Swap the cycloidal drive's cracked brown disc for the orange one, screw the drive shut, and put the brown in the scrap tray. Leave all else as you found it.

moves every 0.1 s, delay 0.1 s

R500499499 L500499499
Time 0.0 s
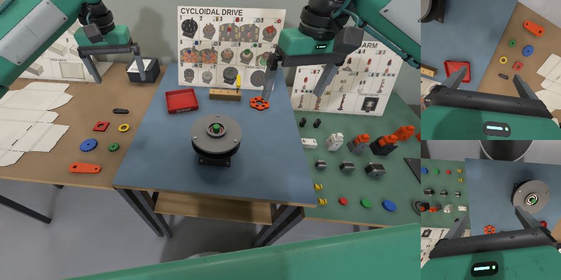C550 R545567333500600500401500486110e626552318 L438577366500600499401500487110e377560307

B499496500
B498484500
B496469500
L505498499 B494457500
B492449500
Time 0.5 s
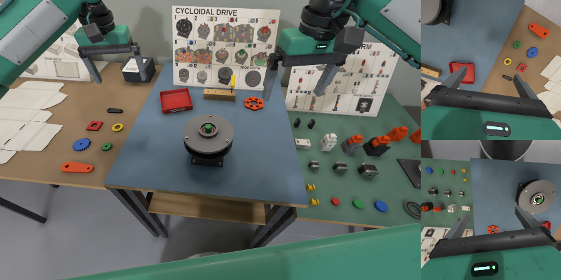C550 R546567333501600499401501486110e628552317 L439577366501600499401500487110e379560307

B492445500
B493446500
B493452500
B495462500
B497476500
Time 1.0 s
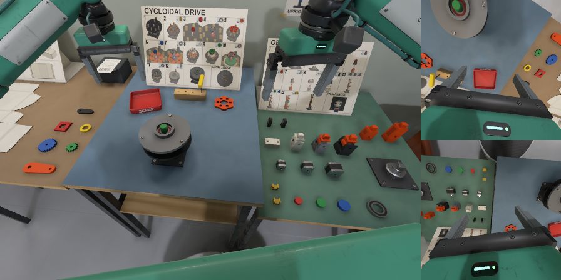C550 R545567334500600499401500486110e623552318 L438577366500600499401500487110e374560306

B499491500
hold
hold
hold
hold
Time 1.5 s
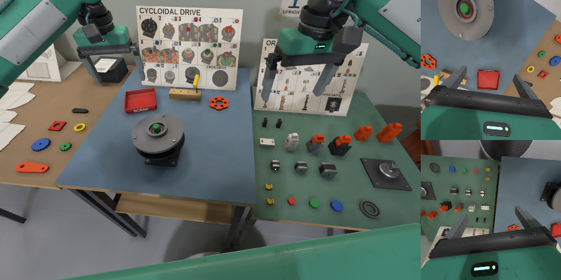C550 R545567333501600499401501486110e627552318 L438577366500600499401500487110e378560306

hold
hold
hold
hold
hold
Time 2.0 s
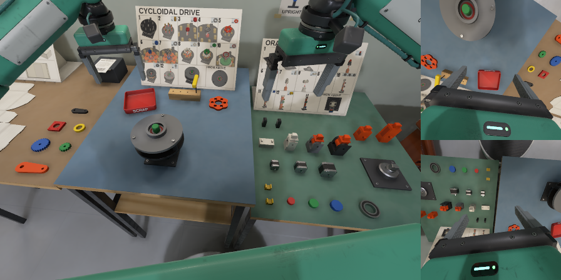C550 R545567333500600499401500486110e626552318 L438577366500600499401500487110e378560307

R496499504500503500482e499495501 L497495496e495492498
R490499511501507500500e496486502 L493490491501500500500e488483492
R482499520501513500500e490476505 L484488480e478476481
R475499528501519500500e483469508 L475489470e469471470
R471499535501523500500e477467511 L469490464e466471462
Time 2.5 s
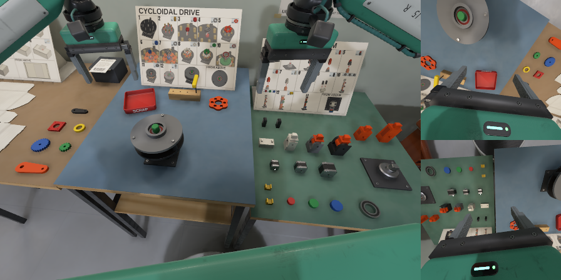C550 R538567342500600500400500505092e622542320 L432573359500600501401500487110e368550298

R469500538501525500500e470476516 L467492461e466472457
R468501540501525501500e465488520 L467495460e468476454
R468503540501525501500e463494520 L467496459e471489456
R468504539501525500500 L467497459e474502458
R468504539501525500500 L467497460499500500500e477508460
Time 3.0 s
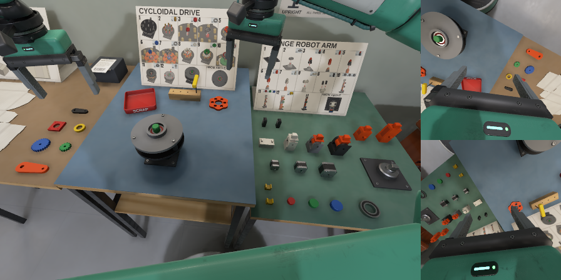C550 R521568364501600499414501550092e604534329 L414570338500600501401500487110e350542273

R468505539501525501500 L467497460e479508458
R469506538501525501500 L468498460
R469507538501525500500 L469498461
R469510538502525500500 L470498463
R470513538502525501500 L474499469
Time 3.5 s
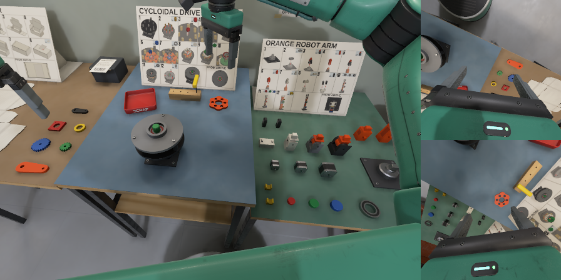C550 R505572384501600499443501582092e585533336 L397570319500600501401500487110e342546253

R471515537501525501500 L480499475
R474518534501524501500 L488499483
R477522530501522501500 L493499489
R481523524501520500500
R485525518501518500500
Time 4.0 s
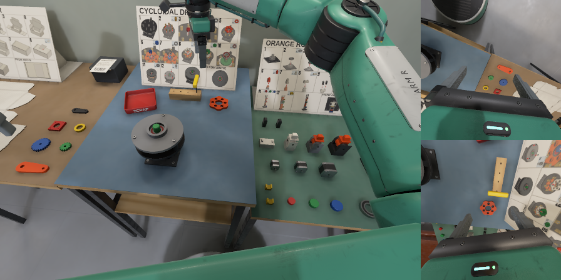C550 R491582403500600499484501599092e561537340 L389570309500600500401500487110e338550238

R490524512502515501500
R495523507501513501500
R498519503501509500500
R499515501501506500500
R501510499
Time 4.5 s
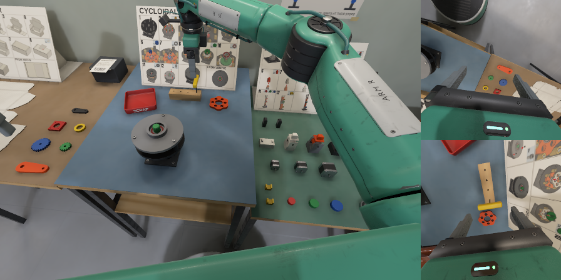C550 R486595408500600500509500600092e551545341 L389570309500600500401500487110e338550238

R501506499
hold
R501500499
hold
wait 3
R503498498 L502498498
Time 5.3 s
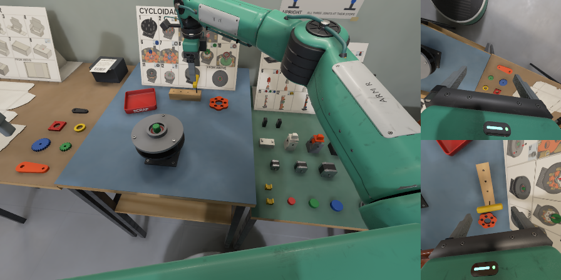C550 R486597408500600500510500600092e551546341 L389570309500600500401500487110e338550238

R503498497 L502497498
hold
hold
hold
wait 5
R500505498
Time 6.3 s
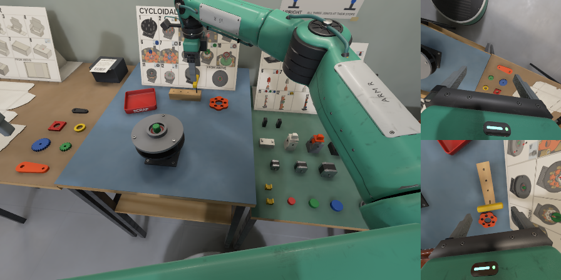C550 R487597408500600500510500600092e552546341 L389569309500600500401500487110e338550238

R500512498
R501518498
R501521498
R501519499500500501500
R501515499
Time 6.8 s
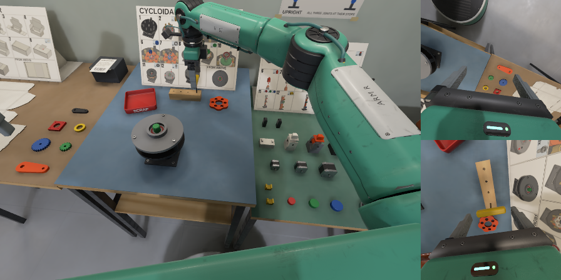C550 R486604407500600500510500600092e553549342 L389569309500600500401500487110e338550238

R501509499
R501504499
R501502499
hold
hold
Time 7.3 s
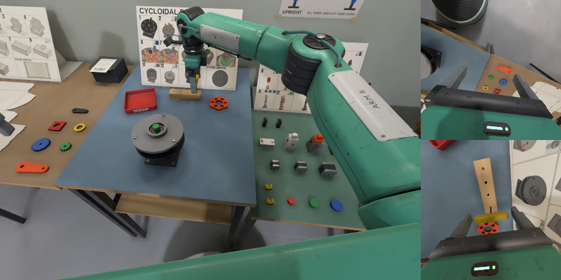C550 R486610408500600500510500600092e553552342 L389569309500600500401500487110e338550238

R501499498500500500460
R501499498500500500460
R501499499500500500460
hold
hold
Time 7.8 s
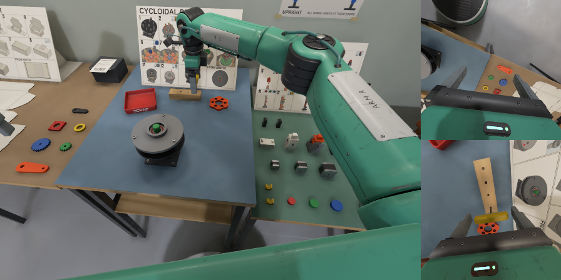C550 R486610407500600500510500600092e553552342 L389569309500600500401500487110e338550238

hold
R501499499500500500460
R501499499500500500490
R501499499500500500490
R501499499500500500490
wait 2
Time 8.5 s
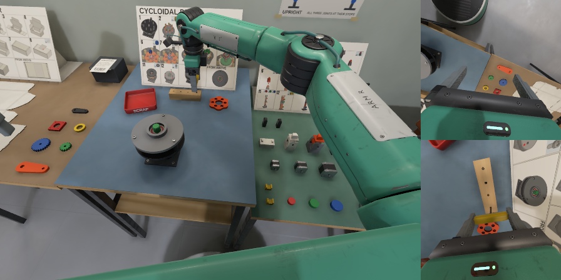C550 R486610408500600500510500600071e552552342 L389569309500600500401500487110e338550238

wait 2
R501493498
R501486498
R502478499
R502474499
R501475499
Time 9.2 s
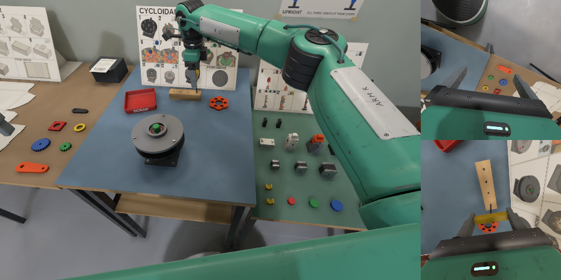C550 R486603407500600500510500600071e553550342 L389569309500600500401500487110e338550238

R501479499
R501486499
R501492498
hold
R502498499
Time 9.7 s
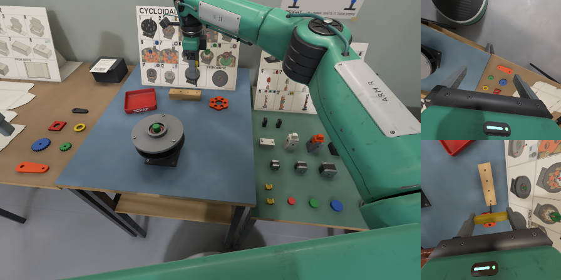C550 R486595407500600500510500600071e552545341 L389569309500600500401500487110e338550238

hold
hold
R501492498500505501500
R500484496500512501500
R497472490501521500500
R493465483501529500500
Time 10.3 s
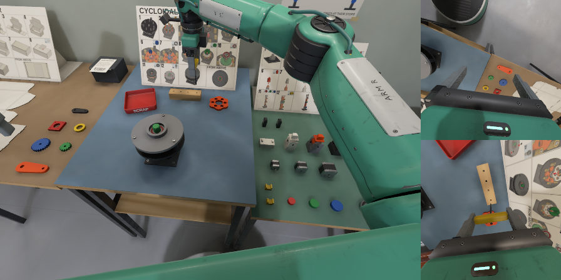C550 R486592407499600500519501598071e552543341 L389569309500600500401500487110e338550238

R488464473500534501500
R484470464499537501500e502479495
R482477459500538501500
R480482456500538501500
R479487454499538501500
